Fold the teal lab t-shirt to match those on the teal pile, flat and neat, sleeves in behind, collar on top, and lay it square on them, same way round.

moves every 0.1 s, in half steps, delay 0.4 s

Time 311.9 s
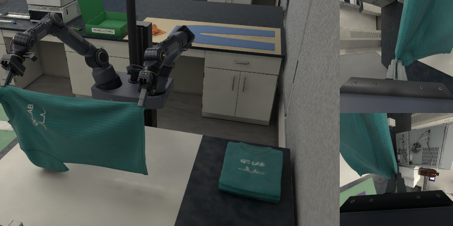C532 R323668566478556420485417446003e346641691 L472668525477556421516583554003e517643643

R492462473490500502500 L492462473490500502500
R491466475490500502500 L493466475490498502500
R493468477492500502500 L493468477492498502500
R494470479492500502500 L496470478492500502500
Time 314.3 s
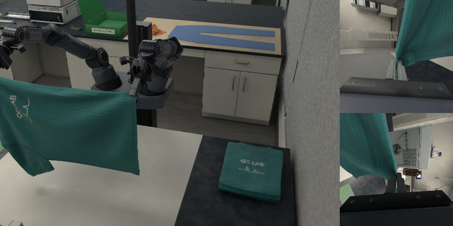C532 R319649551475543413488410459003e350649675 L467649509475543413512590541003e504651631

hold
hold
hold
hold
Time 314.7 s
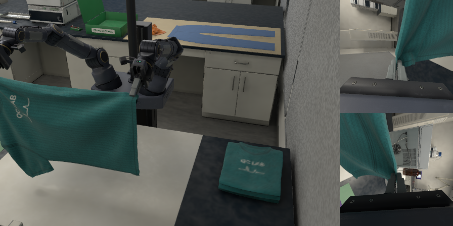C532 R319649551475543413488410459003e350649675 L467649509475543413512590541003e504651631

R502504512 L504504511
R506512519 L506512521
R508516527 L508516527
R508518527500498500500 L508518527
R505520525 L507518525e526492515
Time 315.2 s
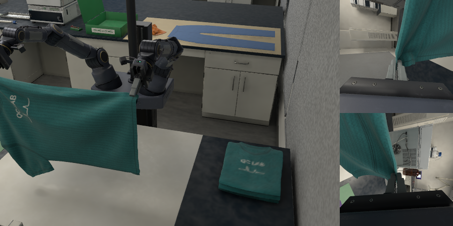C532 R319650551475543413488410459003e350649676 L467650509475543413512590541003e505650631

R507520525 L507518525
R508520527 L508520527
R508518529 L508520529502500500500
R508520531502500500500 L508522531
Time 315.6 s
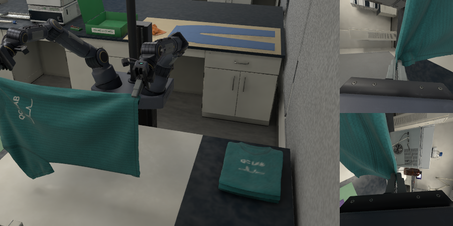C532 R320654556475543413489410459003e347645683 L469654514475543413512590541003e512647637

R508524531 L508524531
R509526533 L509526533
R509528535 L509526533
R510530537 L510528537
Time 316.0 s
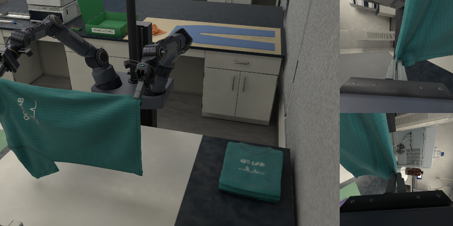C532 R322659561475543413489410458003e347641690 L471659520476544413512590542003e516643642

R508532537502500500500 L512532538502500500500
R510534539 L510534539
R512536540502500500500 L510536539502500500500
R513540542 L513540542
